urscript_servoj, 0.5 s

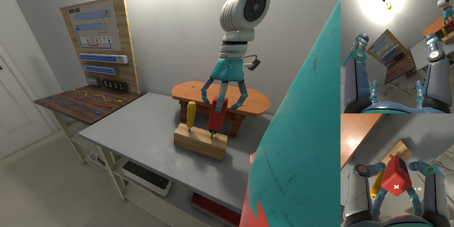R joints -28 141 -7 141 96 -28 -56, 228 -404 210, -1 0 -100, -26 97 1, 62, tips 0 -38 123, 38 0 123, 0 38 123, -38 0 123. L joints 38 55 22 94 -58 83 -120, 450 348 578, 34 -94 -7, -94 -34 5, 126, tips 0 73 123, 73 0 123, 0 -73 123, -73 0 123. Torso joints 550. Base. Head -49 31. Camera 136 -68 367, 56 -64 -52, -75 -66 0
servoj([-0.4958, 2.4632, -0.1294, 2.4683, 1.6705, -0.4942, -0.9771]) # right
rq_move(130) # right
set_thumb([0.000, -0.038, 0.123]) # right
set_index([0.038, 0.000, 0.123]) # right
set_middle([0.000, 0.038, 0.123]) # right
set_ring([-0.038, 0.000, 0.123]) # right
servoj([0.6557, 0.9660, 0.3841, 1.6444, -1.0109, 1.4409, -2.0860]) # left
rq_move(0) # left
set_thumb([0.000, 0.073, 0.123]) # left
set_index([0.073, 0.000, 0.123]) # left
set_middle([0.000, -0.073, 0.123]) # left
set_ring([-0.073, 0.000, 0.123]) # left
set_torso([0.550])
set_base([0.000, 0.000, 0.0000])
set_head([-0.8490, 0.5496])

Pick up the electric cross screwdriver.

servoj([-0.9099, 2.3340, 0.1847, 2.3884, 1.3405, -0.5713, -0.7356]) # right
set_thumb([0.000, -0.037, 0.123]) # right
set_middle([0.000, 0.037, 0.123]) # right
set_ring([-0.037, 0.000, 0.123]) # right
servoj([0.6560, 0.9662, 0.3845, 1.6435, -1.0102, 1.4415, -2.0863]) # left
set_base([0.000, 0.000, 0.0004])
